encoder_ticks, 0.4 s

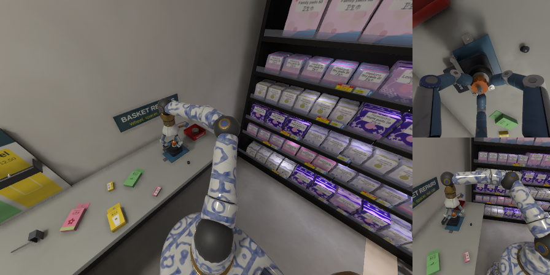R joints 62 60 80 82 -60 85 -111, 551 -191 82, 1 -1 -100, -60 80 -2, 36, tips 0 -26 133, 23 13 132, -22 13 133. Torso joints 479. Base. Camera 0 91 651, 53 -53 -66, -71 -71 0
2759,2734,2958,2982,1366,3016,786,36,0,-26,133,23,13,132,-22,13,133,479,0,0,2048

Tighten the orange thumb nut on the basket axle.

2770,2791,3029,2983,1299,3066,288,36,0,-27,132,23,13,132,-22,14,133,480,0,0,2048
